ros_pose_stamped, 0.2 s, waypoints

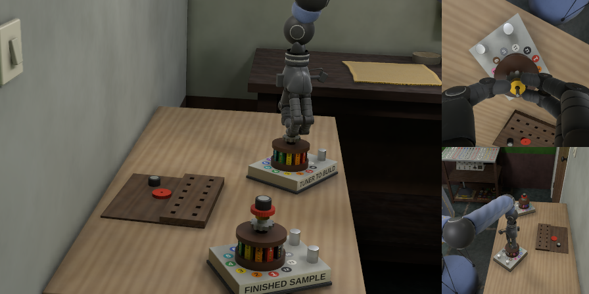R 646 -198 129, -1 0 -100, -28 96 0, 16, tips 0 -19 157, 15 17 159, -15 22 160. Base. Camera 789 1602 718, 2 -94 -33, -100 -3 4
pose: {position: {x: 0.6456, y: -0.1977, z: 0.1293}, orientation: {x: 0.143, y: -0.990, z: -0.001, w: 0.003}}
gripper: {position: 0.0158}
thumb: {thumb_x: 0.0000, thumb_y: -0.0186, thumb_z: 0.1575}
index: {index_x: 0.0152, index_y: 0.0174, index_z: 0.1591}
middle: {middle_x: -0.0152, middle_y: 0.0220, middle_z: 0.1601}
base: {forward: 0.0000, left: 0.0000, turn_left: 0.000}

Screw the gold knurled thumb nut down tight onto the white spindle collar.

pose: {position: {x: 0.6467, y: -0.1977, z: 0.1299}, orientation: {x: 0.091, y: -0.996, z: -0.001, w: -0.001}}
gripper: {position: 0.0000}
thumb: {thumb_x: 0.0000, thumb_y: -0.0016, thumb_z: 0.1470}
index: {index_x: 0.0152, index_y: 0.0022, index_z: 0.1513}
middle: {middle_x: -0.0152, middle_y: 0.0059, middle_z: 0.1523}
base: {forward: -0.0001, left: -0.0001, turn_left: 0.000}
